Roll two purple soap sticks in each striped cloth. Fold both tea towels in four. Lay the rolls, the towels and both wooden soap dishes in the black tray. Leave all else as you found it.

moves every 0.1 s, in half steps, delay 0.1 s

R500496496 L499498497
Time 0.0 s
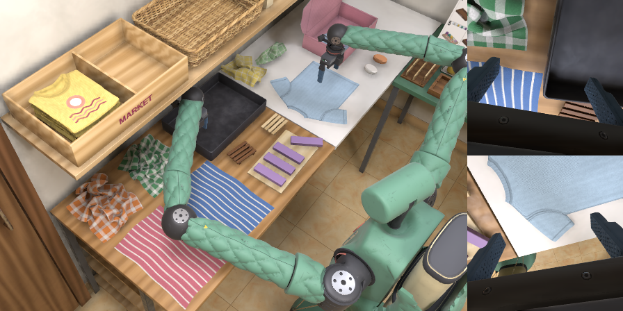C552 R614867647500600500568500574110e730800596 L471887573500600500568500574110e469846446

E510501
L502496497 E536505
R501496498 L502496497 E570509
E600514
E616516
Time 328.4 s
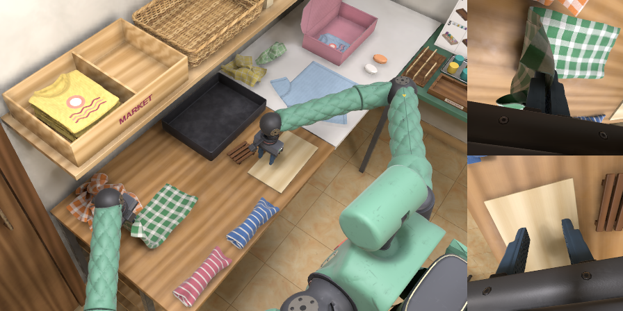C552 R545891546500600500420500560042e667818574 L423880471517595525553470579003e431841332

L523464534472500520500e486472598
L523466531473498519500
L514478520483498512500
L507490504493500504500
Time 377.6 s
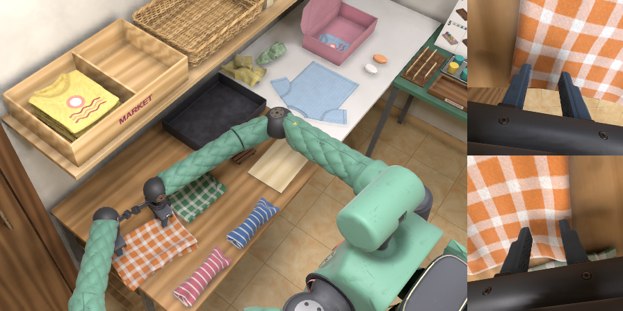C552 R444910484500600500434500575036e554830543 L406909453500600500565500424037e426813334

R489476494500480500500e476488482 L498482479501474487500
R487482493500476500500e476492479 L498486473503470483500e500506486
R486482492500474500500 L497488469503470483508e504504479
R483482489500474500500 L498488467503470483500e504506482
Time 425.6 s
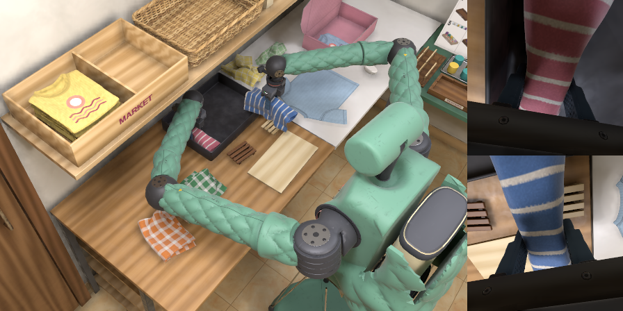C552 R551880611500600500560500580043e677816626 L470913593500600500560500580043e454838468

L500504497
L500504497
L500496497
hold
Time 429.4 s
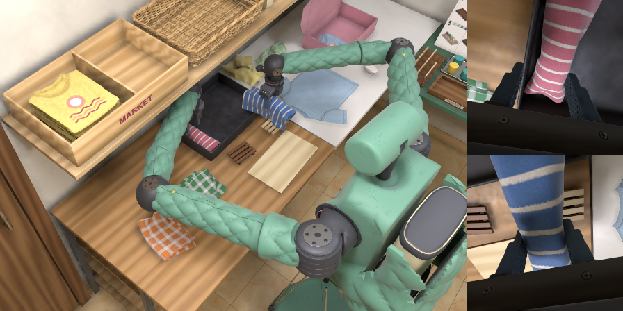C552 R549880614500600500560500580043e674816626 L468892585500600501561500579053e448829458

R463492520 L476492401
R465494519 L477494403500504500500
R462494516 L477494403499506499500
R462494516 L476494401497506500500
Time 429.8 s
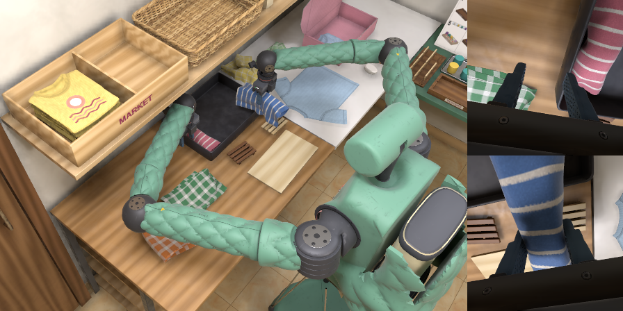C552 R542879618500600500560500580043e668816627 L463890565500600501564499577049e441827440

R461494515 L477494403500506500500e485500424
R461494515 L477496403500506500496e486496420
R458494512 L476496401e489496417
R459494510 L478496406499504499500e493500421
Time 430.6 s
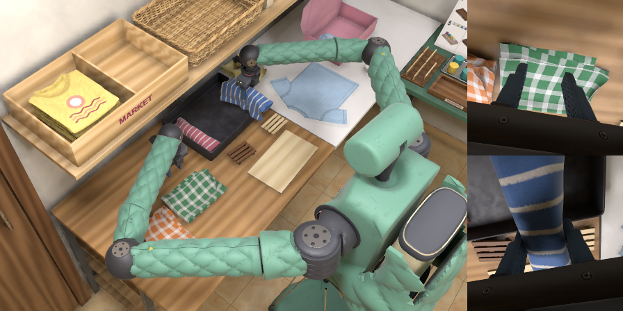C552 R524879625500600500560500580043e651817628 L453890526500600500570500571045e435825400

R452496509 L475500400500506500500e509496416
R446496509 L475504394499506501500e511492408
R439498505 L470508387499506499500
R435500504e419502491 L470514387499506499496
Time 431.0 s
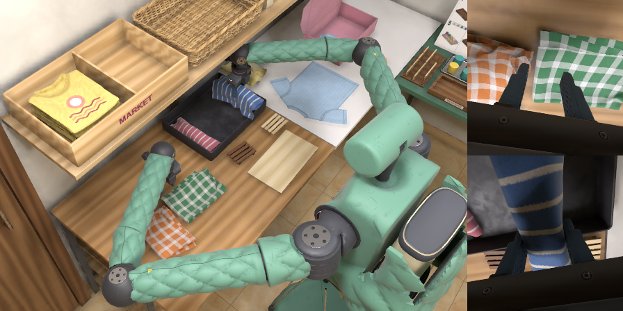C552 R514879627500600500560500580043e642817628 L448890506499600500573500569041e437822380

R434502499 L470518390500506500500
R438500498 L475522397500506500496
R448502496 L478522408500504500500
R459504496 L482522427500504500497
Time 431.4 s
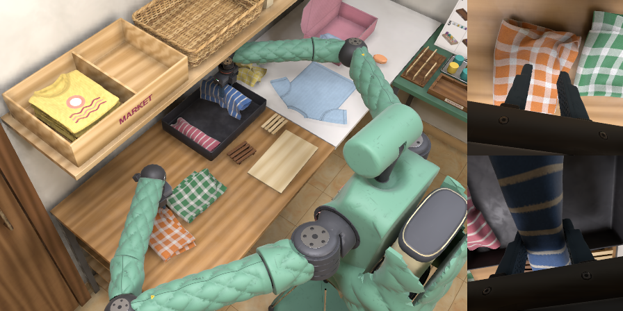C552 R501880627500600500560500580043e628817626 L442894484500600501576500566033e443821358

R476508496 L488522449499504501500
R486514495 L492524465e505498489
R494526494 L495526476e501502499
R497538492 L496526482
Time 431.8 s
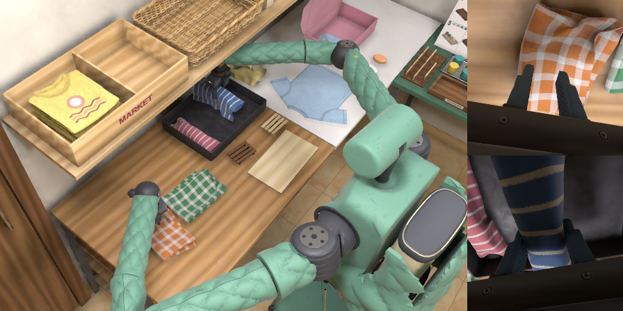C552 R494882626500600500560500580043e622819625 L439900472499600500577500564030e447820348

R498550493 L497530486
R500548494 L498528490
R503532497 L501518496
L503504500
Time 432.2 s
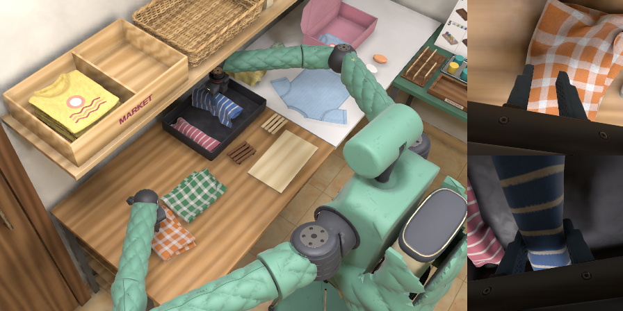C552 R493892625500600500560500580043e620824624 L437906469499600500577500564030e448821346

hold
R503494500
hold
hold
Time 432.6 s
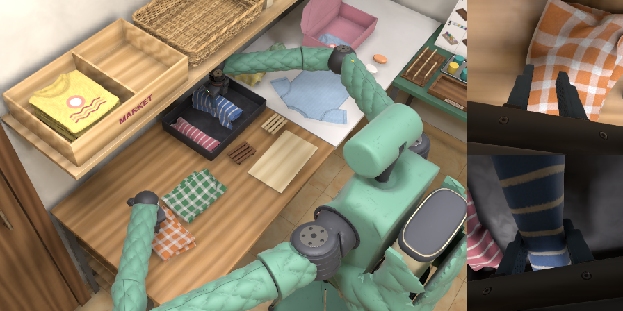C552 R493893625500600500560500580043e620825624 L438907469499600500577500564030e448822346

R504496501
L503496503
R504496501
L504496501
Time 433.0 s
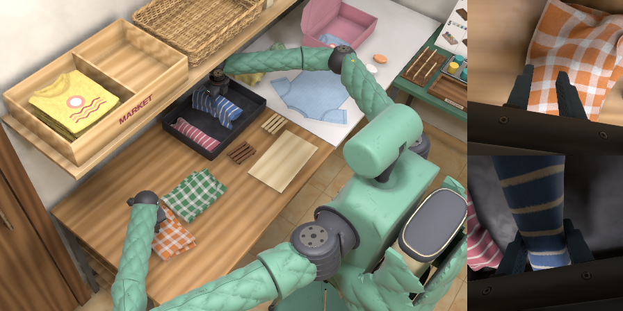C552 R494893625500600500560500580043e620825624 L438907469499600500577500564030e448822346

hold
R503496500
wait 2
R500508497
R497520492
R493528487501500499500e469516489
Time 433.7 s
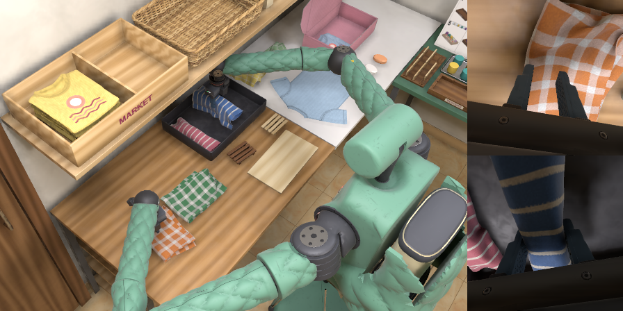C552 R493895625500600500560500580043e620825624 L438907469499600500577500564030e448822346

R491524486e469514489
R491522483e469516489
R491522480e472520489
R487520479e467518488
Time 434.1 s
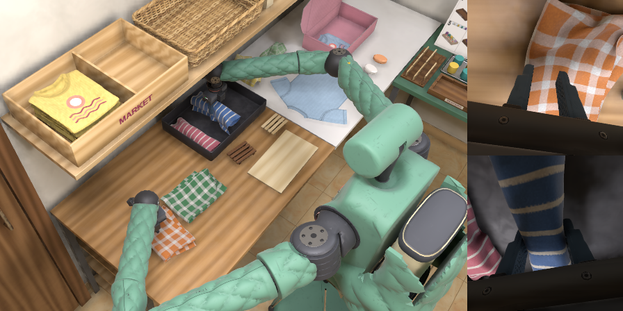C552 R491901622501600501560499580043e617827623 L438908469499600500577500564030e448822346

R484518476e464514488
R484516476
R484514476
R484514473
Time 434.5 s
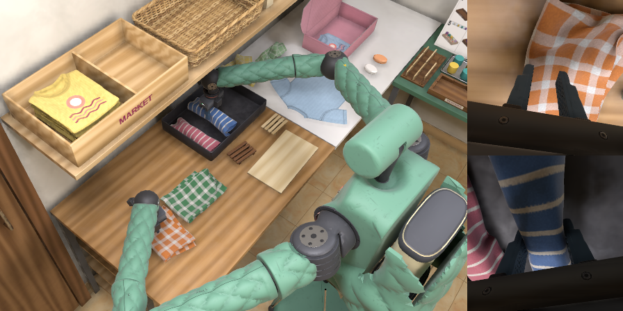C552 R487906617501600501560499580043e613829621 L438907469499600500577500564030e448822346

R484514473
R484512476
R486510478
R487508479
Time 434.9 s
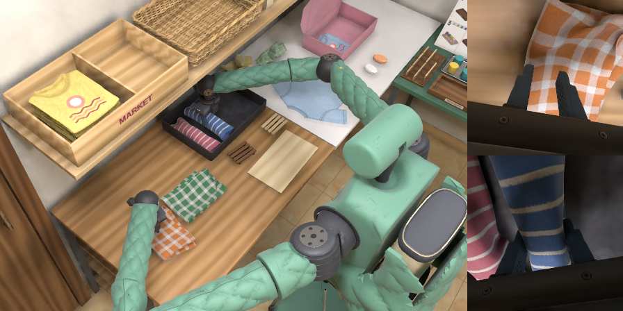C552 R483909612501600501560499580043e609832619 L438907469499600500577500564030e448822346

R490506482
R490504485
R491504486
hold
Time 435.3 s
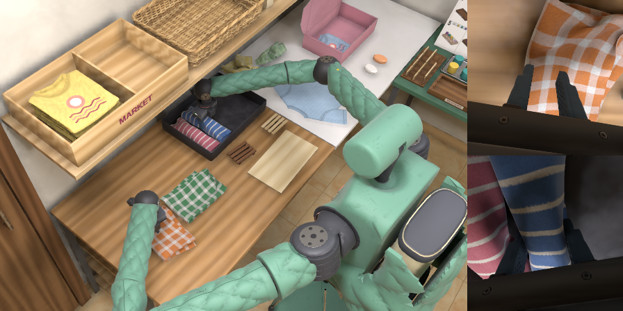C552 R481911608501600501560499580043e606833618 L438907469499600500577500564030e448822346

hold
R501496499
hold
hold
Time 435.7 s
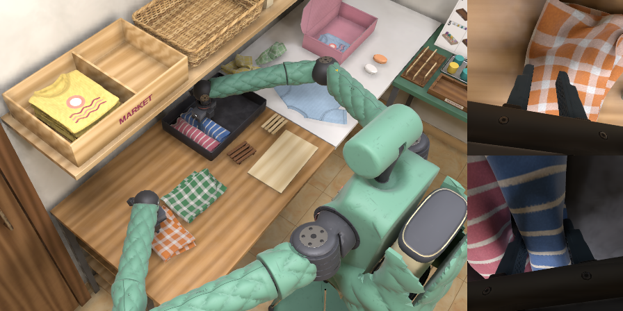C552 R480911607501600501560499580043e605834617 L438907469499600500577500564030e448822346

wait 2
R503498500
R503500500
R503504500
R503506500
R503506500
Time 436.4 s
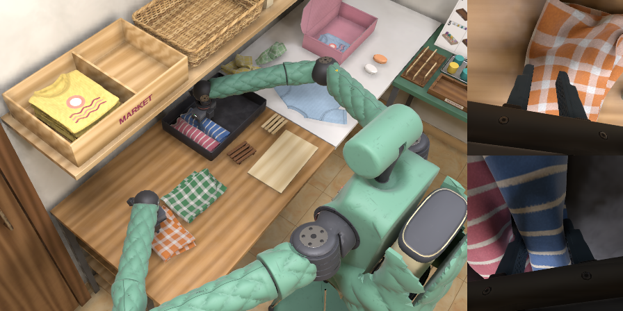C552 R480912607500600501560499580043e605834617 L438907469499600500577500564030e448822346

R503506500
R503496500
hold
hold
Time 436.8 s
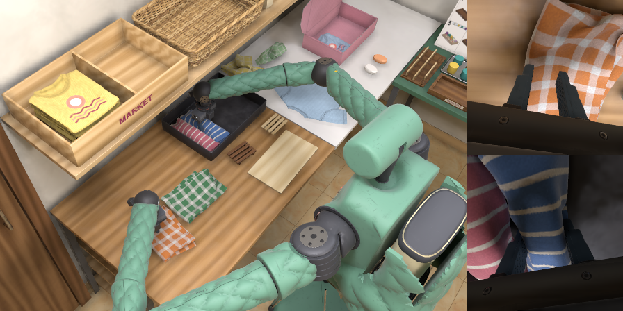C552 R480913607501600501560499580043e605835617 L438907469499600500577500564030e448822346

hold
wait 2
R504498499
R503500500500502500510
R504500501
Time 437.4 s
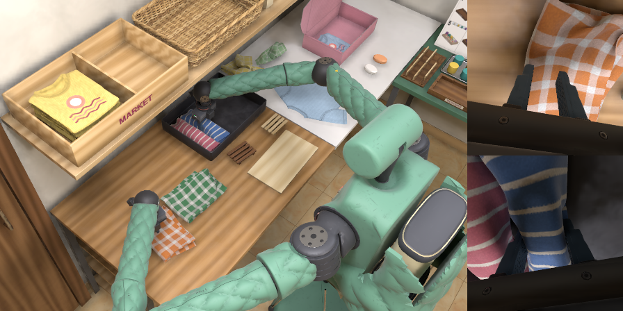C552 R480913607501600501560499580043e605835617 L438907469499600500577500564030e448822346

R506498503
hold
hold
hold
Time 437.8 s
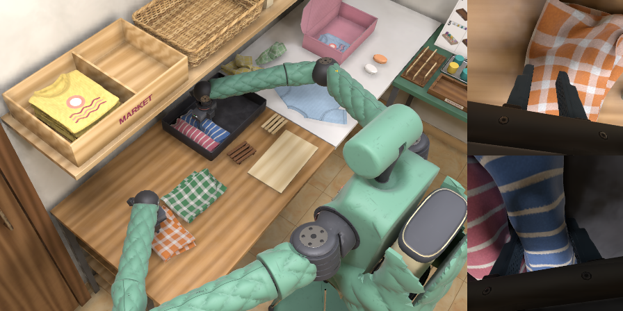C552 R480913608501600501561499579053e605835617 L438907469499600500577500564030e448822346

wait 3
R503486500
R503474500
R503462500
R503456500
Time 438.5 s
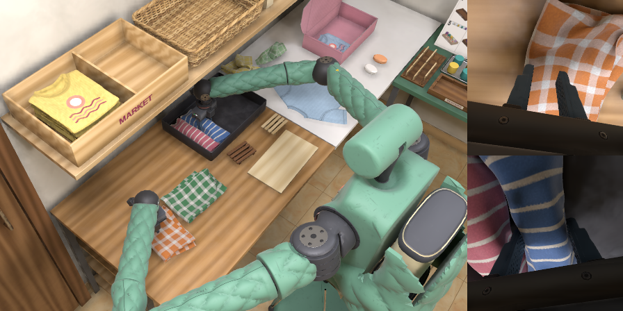C552 R480910608501600501561499579053e605834618 L438907469499600500577500564030e448822346

R503440500
R506430500e494472503
R508426500e492470503
R513436501500496500504e497476503
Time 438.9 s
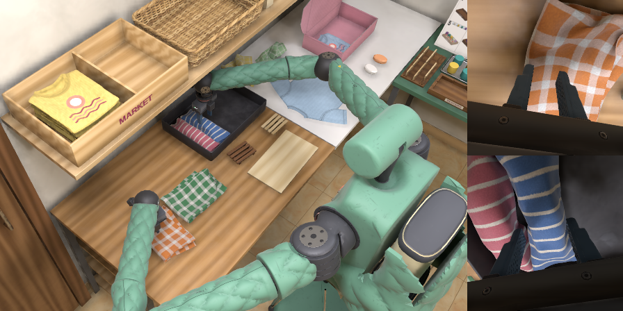C552 R481898608500600501561499579053e606829619 L438907469499600500577500564030e448822346

R521456501499484501500e504486504
R535476501500472500509
R552488501500466500500
R566490501499466499504
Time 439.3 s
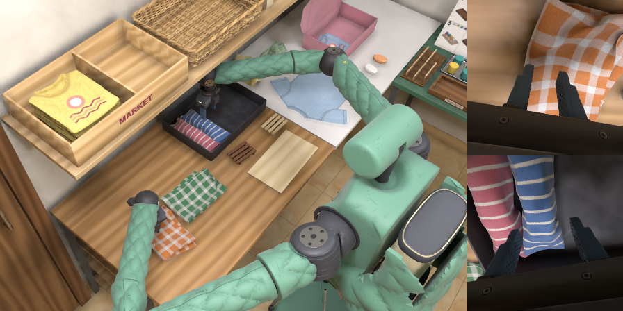C552 R486891608500600501550499587062e611825621 L438907469499600500577500564030e448822346

R581490500499464499500
R591490499500464500504
R600492500499466501500e579496516
R605494499497466500505e586492514
